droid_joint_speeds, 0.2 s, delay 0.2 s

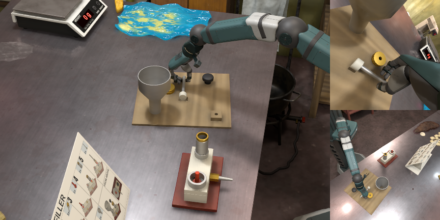R joints 54 65 52 37 -24, 485 -586 41, -29 -2 -96, 80 -55 -23, 22, tips 15 29 124, 24 66 125, 6 65 125. Torso joints 604. Base. Camera 1096 990 1334, -24 -72 -65, -94 33 -1

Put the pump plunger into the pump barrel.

[0.00, 0.01, -0.02, 0.00, 0.00, 0.79, 0.000, 0.016, 0.000, 0.000, -0.012, -0.001, 0.000, -0.009, 0.002, 0.000, 0.000, 0.000, 0.00]
